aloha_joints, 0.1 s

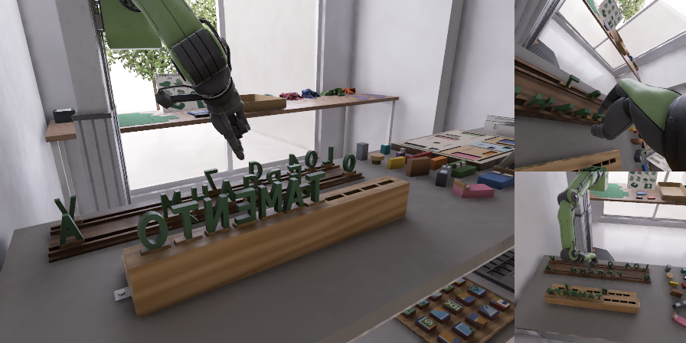R joints -61 86 47 76 13, 221 -626 150, 36 -4 -93, 27 96 6, 15, tips 15 26 124, 15 68 125, 7 44 74, -10 40 66. Torso joints 779. Base. Camera 49 -1249 321, 30 90 -32, 94 -33 -3
[-1.063, 1.493, 0.822, 1.328, 0.234, 0.15, 0.015, 0.026, 0.124, 0.015, 0.068, 0.125, 0.007, 0.044, 0.074, -0.010, 0.040, 0.066, 0.779, 0.000, 0.000, 0.000]

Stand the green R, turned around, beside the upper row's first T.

[-1.061, 1.499, 0.854, 1.352, 0.091, 0.15, 0.015, 0.026, 0.124, 0.015, 0.068, 0.125, 0.007, 0.044, 0.075, -0.010, 0.040, 0.065, 0.779, 0.000, 0.000, 0.000]
